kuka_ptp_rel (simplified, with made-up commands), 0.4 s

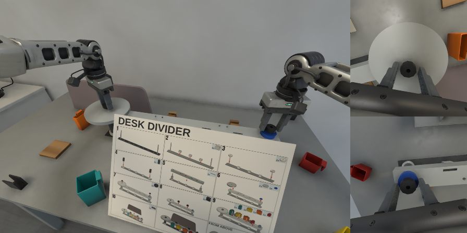R joints 85 28 -80 64 -98 95 -155, 567 -199 911, 0 0 -100, -16 99 0, 44. L joints 106 45 -124 54 -68 79 156, 552 420 912, 0 0 -100, 46 89 0, 44. Torso joints 364. Base. Head 14 38. Camera 124 21 1250, 76 19 -62, 25 -97 0

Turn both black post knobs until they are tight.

R: PTP_REL {A1 -0.01, A2 0.09, A3 0.07, A4 0.06, A5 -0.01, A6 -0.10, A7 -0.55}
R: GRIP(27.7)
L: PTP_REL {A1 -0.09, A2 -0.02, A3 0.07, A4 -0.10, A5 -0.03, A6 -0.01, A7 -0.27}
L: GRIP(27.8)
